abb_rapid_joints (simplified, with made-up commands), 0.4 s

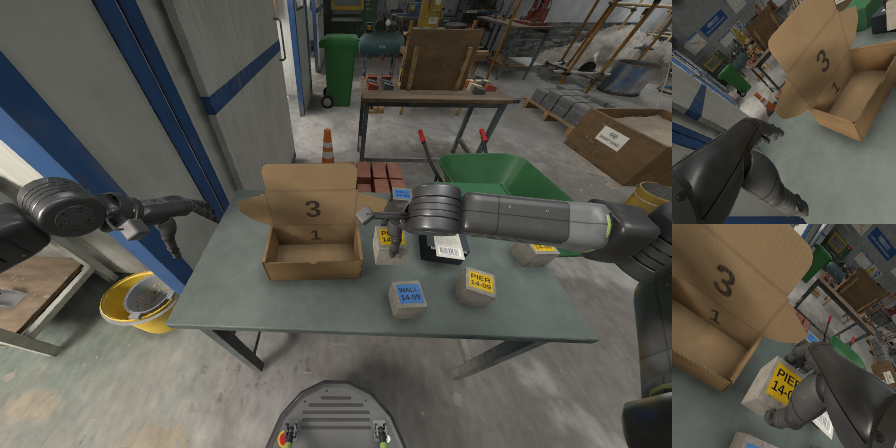R joints 88 46 -90 125 49 -82 81, 445 -131 169, 0 0 -100, 100 2 0, 65, tips 15 5 125, 21 85 126, 4 85 125, -12 85 122, -28 83 109. L joints 61 84 -59 118 79 -50 12, 440 334 192, 8 -4 -100, -91 41 -9, 96, tips 15 12 123, 21 -104 125, 4 -107 126, -13 -107 122, -28 -105 102. Torso joints 290. Base. Head 0 45. Camera 95 1 600, 68 0 -73, 0 -100 0
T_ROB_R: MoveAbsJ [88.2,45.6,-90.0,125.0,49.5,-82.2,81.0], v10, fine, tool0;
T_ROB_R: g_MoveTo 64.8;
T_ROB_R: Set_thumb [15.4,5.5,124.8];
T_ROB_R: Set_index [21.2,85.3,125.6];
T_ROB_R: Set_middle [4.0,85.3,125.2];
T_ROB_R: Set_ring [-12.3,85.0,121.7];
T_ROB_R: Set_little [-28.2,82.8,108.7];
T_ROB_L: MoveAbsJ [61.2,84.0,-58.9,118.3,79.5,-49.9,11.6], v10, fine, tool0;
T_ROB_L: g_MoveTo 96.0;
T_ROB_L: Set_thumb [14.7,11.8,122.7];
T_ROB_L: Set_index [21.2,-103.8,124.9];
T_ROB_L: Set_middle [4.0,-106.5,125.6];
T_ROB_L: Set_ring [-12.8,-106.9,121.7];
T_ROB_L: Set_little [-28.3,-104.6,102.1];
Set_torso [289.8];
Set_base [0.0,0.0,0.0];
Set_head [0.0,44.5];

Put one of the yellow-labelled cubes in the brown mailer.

T_ROB_R: MoveAbsJ [88.8,25.7,-89.8,113.8,49.5,-88.0,87.5], v300, fine, tool0;
T_ROB_R: g_MoveTo 50.1;
T_ROB_R: Set_thumb [13.4,39.5,119.8];
T_ROB_R: Set_index [20.5,66.0,123.7];
T_ROB_R: Set_middle [3.8,75.1,124.2];
T_ROB_R: Set_ring [-12.2,80.7,121.3];
T_ROB_R: Set_little [-26.2,81.8,108.7];
T_ROB_L: MoveAbsJ [61.2,84.1,-58.9,118.4,79.6,-49.9,11.5], v10, fine, tool0;
T_ROB_L: Set_thumb [14.8,12.0,122.6];
T_ROB_L: Set_index [21.2,-105.7,124.7];
T_ROB_L: Set_middle [4.0,-106.4,125.1];
T_ROB_L: Set_ring [-12.6,-106.5,121.6];
T_ROB_L: Set_little [-27.9,-104.2,102.3];
Set_base [0.0,-0.1,0.0];
